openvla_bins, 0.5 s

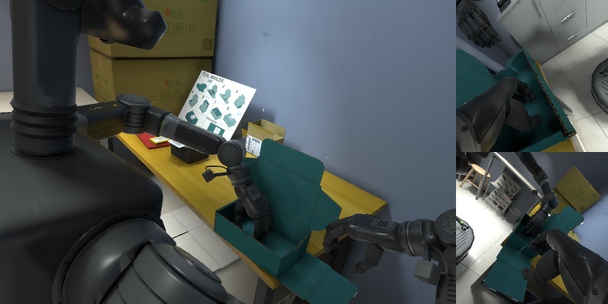R 237 219 597, -28 75 61, -66 -61 45, 44, tips 15 17 124, 21 76 125, 4 76 125, -12 77 121, -28 79 110. L 52 219 784, -12 88 45, -71 -39 58, 36, tips 15 -22 124, 21 -72 125, 4 -73 125, -13 -72 122, -27 -74 109. Base. Camera 549, 10 -90 -43

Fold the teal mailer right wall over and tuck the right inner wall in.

130 136 127 138 124 139 118 128 128 128 128 128 128 128 128 128 128 128 128 128 128 128 128 128 128 128 128 128 111 128 128 128 128 128 128 128 128 128 128 128 128 128 128 128 128 128 128
